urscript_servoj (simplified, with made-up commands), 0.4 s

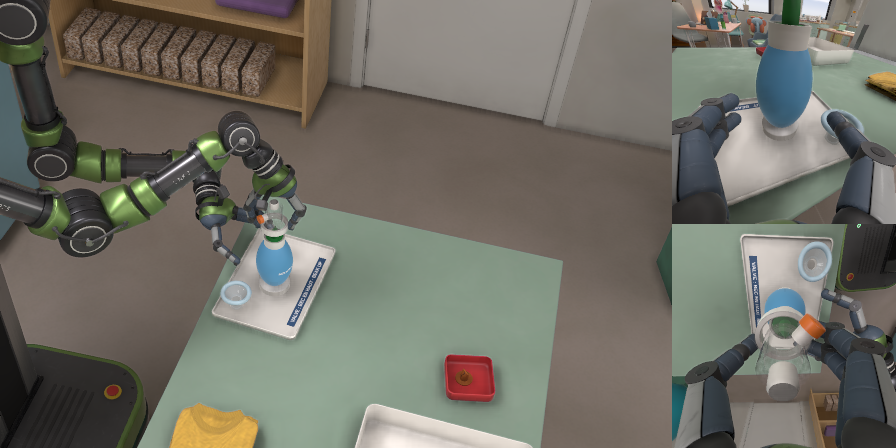R joints -38 38 78 -24 -83 -146, 615 143 1051, 0 0 -100, -100 -1 0, 48, tips 0 -34 145, 12 33 147, -12 29 146. L joints 20 -6 90 80 -88 2, 556 173 930, 86 -46 -22, -48 -88 0, 97, tips 0 58 146, 12 -56 147, -12 -56 147. Torso joints 688. Base. Camera 954 -1142 2414, -11 69 -72, 98 21 5
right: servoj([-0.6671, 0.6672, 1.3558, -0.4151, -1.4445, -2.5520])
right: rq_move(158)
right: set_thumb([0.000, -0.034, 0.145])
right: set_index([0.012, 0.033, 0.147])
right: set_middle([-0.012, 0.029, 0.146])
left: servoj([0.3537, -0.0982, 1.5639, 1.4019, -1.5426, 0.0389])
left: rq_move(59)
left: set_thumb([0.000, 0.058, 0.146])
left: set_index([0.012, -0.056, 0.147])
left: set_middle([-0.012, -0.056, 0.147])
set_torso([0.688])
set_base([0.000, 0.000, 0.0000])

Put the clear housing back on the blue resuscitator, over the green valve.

right: servoj([-0.6669, 0.6474, 1.3354, -0.3736, -1.3848, -2.5942])
right: rq_move(188)
right: set_thumb([0.000, -0.016, 0.141])
right: set_index([0.012, 0.012, 0.141])
right: set_middle([-0.012, 0.018, 0.143])
left: servoj([0.2625, -0.0128, 1.4576, 1.4129, -1.4512, 0.0424])
left: rq_move(75)
left: set_thumb([0.000, 0.054, 0.146])
left: set_index([0.012, -0.052, 0.147])
left: set_middle([-0.012, -0.052, 0.147])
set_base([0.000, 0.000, 0.0002])
